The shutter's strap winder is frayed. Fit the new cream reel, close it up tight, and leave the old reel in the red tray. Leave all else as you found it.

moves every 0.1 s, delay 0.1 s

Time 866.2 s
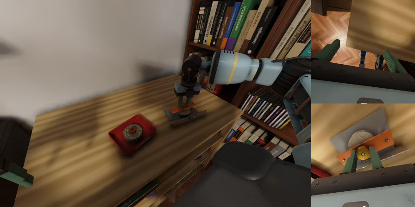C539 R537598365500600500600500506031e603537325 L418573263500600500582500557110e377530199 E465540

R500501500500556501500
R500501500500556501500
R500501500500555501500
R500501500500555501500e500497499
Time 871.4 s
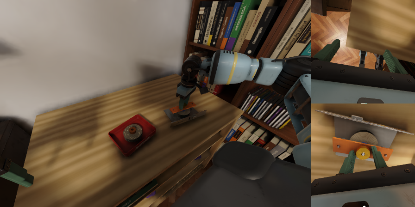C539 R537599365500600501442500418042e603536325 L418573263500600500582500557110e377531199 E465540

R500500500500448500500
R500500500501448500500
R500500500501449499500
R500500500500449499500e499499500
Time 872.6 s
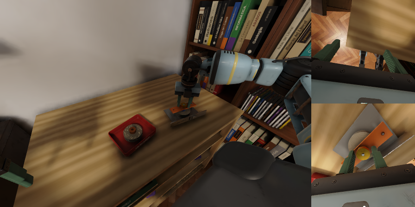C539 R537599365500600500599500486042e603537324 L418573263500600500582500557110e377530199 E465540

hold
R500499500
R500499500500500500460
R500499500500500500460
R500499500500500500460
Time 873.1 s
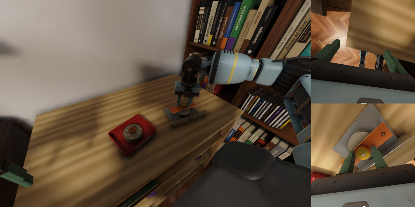C539 R537598364500600500599500486042e603537325 L418573263500600500582500557110e377530199 E465540

hold
hold
hold
R500500500500500500461
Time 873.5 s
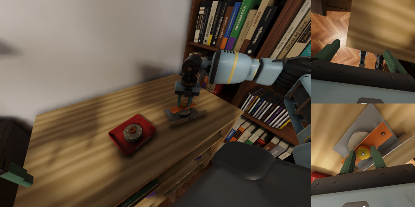C539 R537598364500600500599500486033e603537325 L418573263500600500582500557110e377530199 E465540

hold
R500500500500502500500
R500500500500513500500
R500500500500527500500
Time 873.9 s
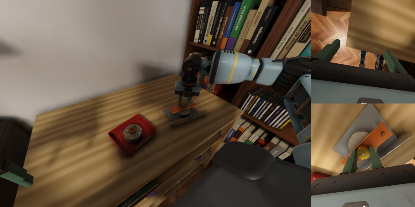C539 R537598364500600500598500483031e603537325 L418573263500600500582500557110e377530199 E465540

R500500500500539500500e499498500
R500500500500548500500
R500501500500551500500
R500501500500552500500
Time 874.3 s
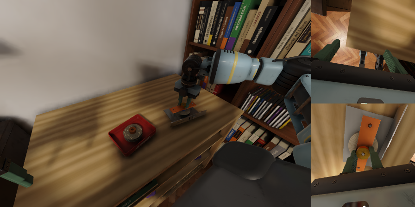C539 R537598364500600500570500429031e603536325 L418573263500600500582500557110e377530199 E465540

R500501500500552501500e499498500
R500502500500552501500
R500503500500552501500
R500503500499552501500
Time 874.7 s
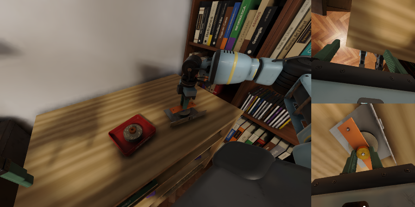C539 R537598365500600500500500400031e603536325 L418573263500600500582500557110e377530199 E465540

R500504500499552501500e499499500
R500505500499552500500e499496500
R500505500499552500500
R500505500499553500500
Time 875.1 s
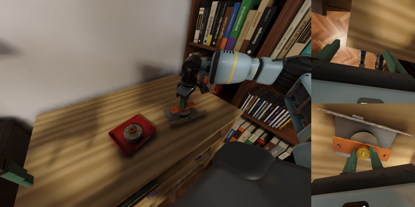C539 R537599365500600500430500429031e603536325 L418573263500600500582500557110e377531199 E465540

R500505500499553500500
R500505500500552501500
R500505500500552501500e501500499
R500505500499551501500e500499500
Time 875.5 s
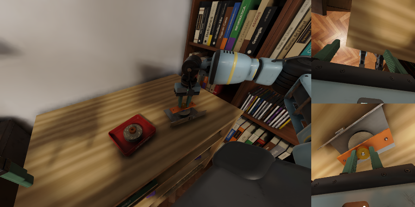C539 R537599365500600501400500499031e603536325 L418573263500600500582500557110e377531199 E465540

R500505500499544501500e500500500
R500505500499535501500
R500505500499521500500
hold
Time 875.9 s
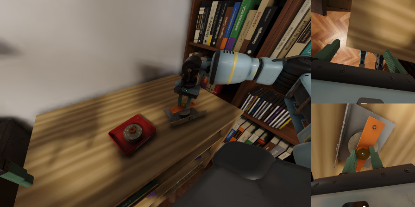C539 R537599365500600500416500554032e603536325 L418573263500600500582500557110e377531199 E465540

R500504500500501500500
hold
R500503500
R500502500
R500501500500500500513
hold
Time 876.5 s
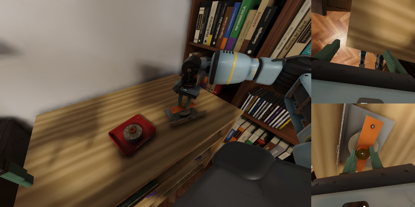C539 R537599365500600500418500557031e603536325 L418573263500600500582500557110e377531199 E465540

hold
hold
R500499500
R500494500
R500487500
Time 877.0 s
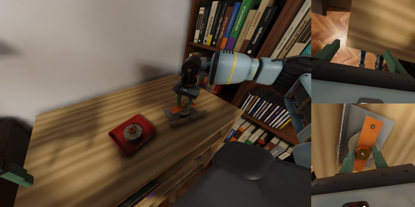C539 R537599364500600500418500557044e603536325 L418573263500600500582500557110e377530199 E465540

R501475500
R503464500500500500536
R511459501
R521460502e512492491
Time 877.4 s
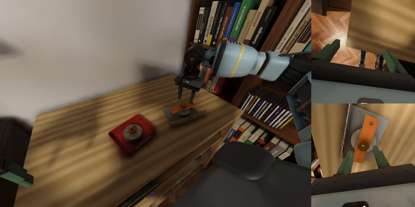C539 R538587365500600500418500557057e603534324 L418573263500600500582500557110e377530199 E465540

R533470503e518495487
R542481504
R544492504
R540498503
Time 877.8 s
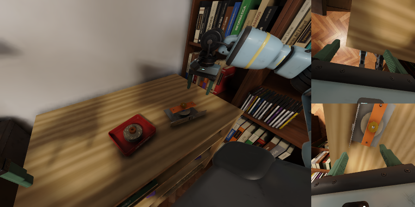C539 R553575366500600500418500557080e611532319 L418573263500600500582500557110e377530199 E465540

R529500503
R517500502
R508500501
hold
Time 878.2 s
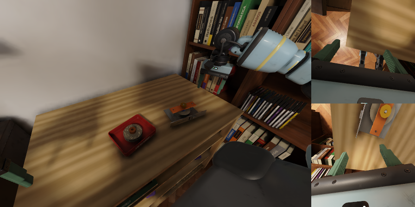C539 R564575367500600500418500557080e617536314 L418573263500600500582500557110e377530199 E465540

hold
hold
hold
hold
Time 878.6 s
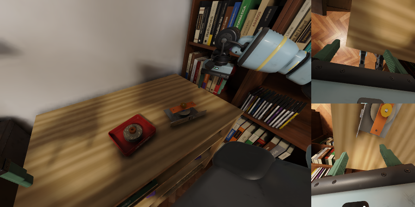C539 R565575367500600500418500557080e618536313 L418573263500600500582500557110e377530199 E465540

hold
hold
hold
hold
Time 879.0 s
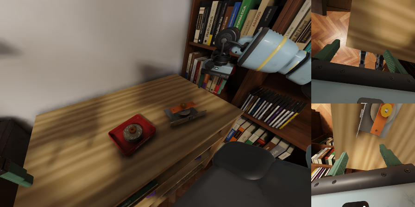C539 R565575367500600500418500557080e618536313 L418573263500600500582500557110e377530199 E465540

done
